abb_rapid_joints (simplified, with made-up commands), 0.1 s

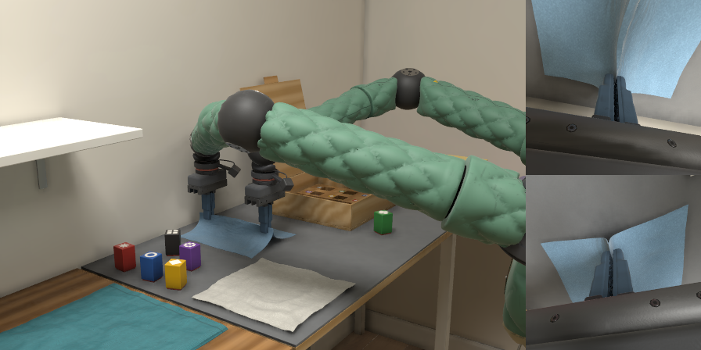R joints 107 15 -108 94 -75 76 -106, 766 104 45, 0 0 -100, 1 100 0, 2. L joints 110 20 -122 71 -64 73 -138, 962 104 43, 0 0 -100, 0 100 0, 2. Torso joints 461. Base. Camera -121 1277 564, 59 -77 -25, -80 -60 -1
T_ROB_R: MoveAbsJ [106.7,15.5,-108.1,93.5,-75.0,76.0,-106.0], v10, fine, tool0;
T_ROB_R: g_MoveTo 2.3;
T_ROB_L: MoveAbsJ [109.6,20.3,-122.3,70.9,-63.7,73.1,-138.4], v10, fine, tool0;
T_ROB_L: g_MoveTo 2.2;
Set_torso [461.2];
Set_base [0.0,0.0,0.0];

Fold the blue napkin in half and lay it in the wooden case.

T_ROB_R: MoveAbsJ [107.7,15.7,-107.1,93.3,-73.9,77.4,-106.3], v150, fine, tool0;
T_ROB_R: g_MoveTo 5.4;
T_ROB_L: MoveAbsJ [110.6,20.4,-121.5,70.6,-63.3,74.7,-138.5], v150, fine, tool0;
T_ROB_L: g_MoveTo 5.5;
